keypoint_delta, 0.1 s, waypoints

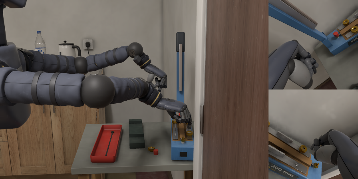R 166 425 1112, 30 95 -3, 95 -30 -8, 0, tips 27 77 98, 14 72 126, 6 43 73, -10 40 66, -21 39 59. L 101 373 1429, 0 100 0, -99 0 11, 0, tips 21 -44 80, 18 -47 124, 6 -43 74, -10 -40 66, -23 -38 59. Base. Camera 525, -1 24 97, 100 2 0

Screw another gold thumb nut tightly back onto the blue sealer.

R513497500487503503487505507t491458525i502495500m500501501r500500500l500501501 L500500500t500500500i500500500m500500500r501500500l500500500 B500500500
